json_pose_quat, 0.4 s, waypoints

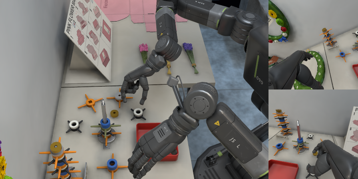R 527 -180 101, 26 43 -87, 85 -52 0, 29, tips 15 16 124, 15 77 125, 6 43 72, -10 40 62, -21 39 58. L 599 146 239, 0 0 -100, -100 0 0, 96, tips 15 12 123, 21 -106 124, 4 -106 125, -13 -107 122, -28 -104 102. Camera 811 560 973, -25 -65 -72, -93 37 -1
{"right": {"position": [0.527, -0.180, 0.101], "rotation": [0.126, -0.843, -0.471, -0.227], "gripper": 0.029, "thumb": [0.015, 0.016, 0.124], "index": [0.015, 0.077, 0.125], "middle": [0.006, 0.043, 0.072], "ring": [-0.010, 0.040, 0.062], "little": [-0.021, 0.039, 0.058]}, "left": {"position": [0.599, 0.146, 0.239], "rotation": [0.001, 0.708, -0.707, -0.002], "gripper": 0.096, "thumb": [0.015, 0.012, 0.123], "index": [0.021, -0.106, 0.124], "middle": [0.004, -0.106, 0.125], "ring": [-0.013, -0.107, 0.122], "little": [-0.028, -0.104, 0.102]}}

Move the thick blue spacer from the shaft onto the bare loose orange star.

{"right": {"position": [0.581, -0.161, 0.148], "rotation": [0.092, -0.904, -0.340, -0.243], "middle": [0.006, 0.044, 0.074], "ring": [-0.010, 0.040, 0.065], "little": [-0.021, 0.040, 0.058]}, "left": {"position": [0.600, 0.146, 0.239]}}
